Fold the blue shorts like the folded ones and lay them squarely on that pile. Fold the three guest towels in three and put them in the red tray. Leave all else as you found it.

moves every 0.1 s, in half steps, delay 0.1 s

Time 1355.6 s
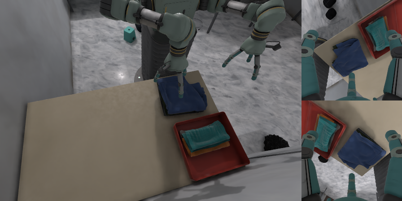C564 R532639341507597475474525593142t500418647i571541647m429541646e468586393 L618638366508597475526474407142t500582646i571460647m429459646e651613431

done
